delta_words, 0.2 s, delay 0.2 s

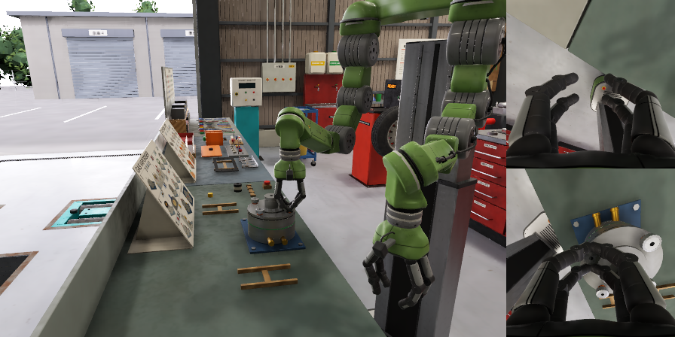R 106 397 969, 0 100 0, -100 0 8, 0, tips 19 -5 146, 18 4 146, -18 4 146, -18 -5 146. L 274 419 578, 0 100 1, -65 0 76, 37, tips 19 27 146, 18 -26 147, -18 -26 147, -18 27 146. Base. Camera 519, 0 28 96, 100 1 0

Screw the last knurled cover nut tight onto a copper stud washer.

R up 7 ccw 19 open 5t499494501i500507501m500507501r500493501 L right 0 tipaway 0 open 1t500500500i500499500m500500500r500500500 B500500500
